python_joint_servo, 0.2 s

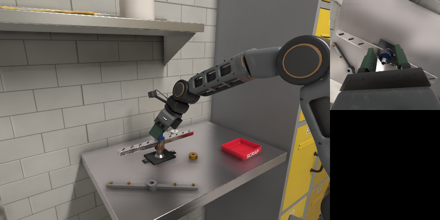R joints 4 19 97 23 34 141, 617 1 107, 54 18 -82, 32 -95 1, 47. Torso joints 347. Base. Camera 128 520 400, 63 -72 -29, -75 -66 -1
arm.servo_j([0.071, 0.334, 1.685, 0.401, 0.585, 2.468])
arm.gripper.move(0.047)
torso.move(0.347)
base.move(0.000, 0.000, 0.000)

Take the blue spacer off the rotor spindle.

arm.servo_j([0.070, 0.335, 1.690, 0.415, 0.577, 2.459])
arm.gripper.move(0.007)
